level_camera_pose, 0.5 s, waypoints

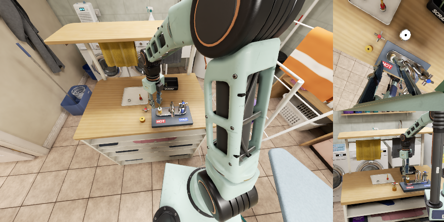R -64 501 438, -1 100 0, 65 0 76, 39. Camera 645, 0 80 60, 100 0 0
R484625359499600500565500576039

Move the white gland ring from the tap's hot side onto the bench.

R489624361500600500565500576039
